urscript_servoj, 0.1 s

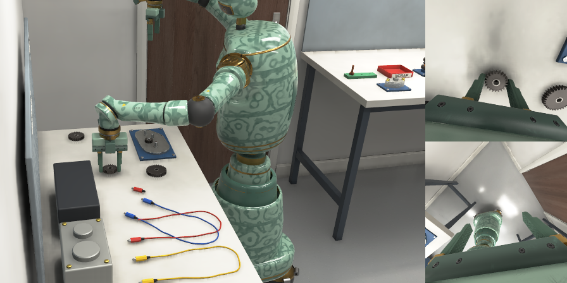R joints 127 46 -94 97 156 -128 98, 493 -242 248, 0 0 -100, 0 -100 0, 110. L joints 81 83 -78 90 117 -99 -31, 441 541 19, 0 1 -100, -93 -35 -1, 47. Torso joints 265. Base. Camera -62 2043 948, 10 -88 -46, -99 -15 7
servoj([2.2094, 0.8055, -1.6378, 1.6935, 2.7179, -2.2391, 1.7171]) # right
rq_move(0) # right
servoj([1.4184, 1.4420, -1.3644, 1.5765, 2.0469, -1.7297, -0.5432]) # left
rq_move(146) # left
set_torso([0.265])
set_base([0.000, 0.000, 0.0000])

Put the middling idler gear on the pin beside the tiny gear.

servoj([1.4583, 1.4524, -1.3354, 1.5914, 2.0977, -1.8230, -0.4977]) # left
rq_move(169) # left
set_base([0.000, 0.000, -0.0003])
